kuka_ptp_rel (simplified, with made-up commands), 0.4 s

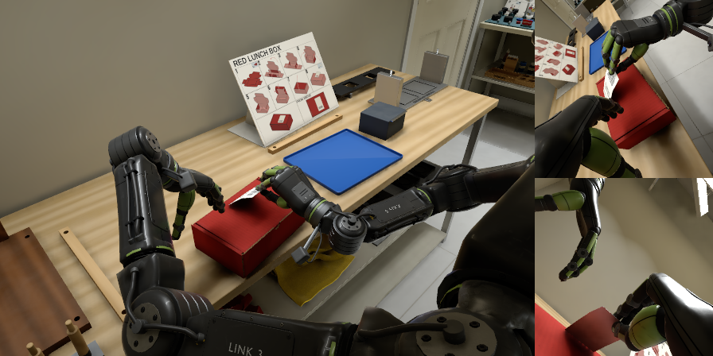R joints 45 24 -79 104 -54 -72 83, 565 -29 954, 91 -4 -42, 42 16 89, 0, tips 16 33 124, 21 47 125, 4 46 125, -12 47 122, -28 49 110. L joints 68 24 -45 66 81 -91 -50, 574 137 952, -2 8 -100, -14 99 8, 96, tips 15 12 123, 21 -105 124, 3 -106 126, -12 -107 122, -27 -102 103. Torso joints 403. Base. Camera 28 436 1482, 61 -54 -58, -68 -73 -3

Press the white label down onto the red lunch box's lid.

R: PTP_REL {A1 -2.24, A2 0.26, A3 -0.84, A4 -0.36, A5 -2.53, A6 -0.43, A7 1.54}
L: PTP_REL {A1 0.08, A2 -2.23, A3 -0.74, A4 -2.52, A5 -1.07, A6 1.42, A7 -0.65}
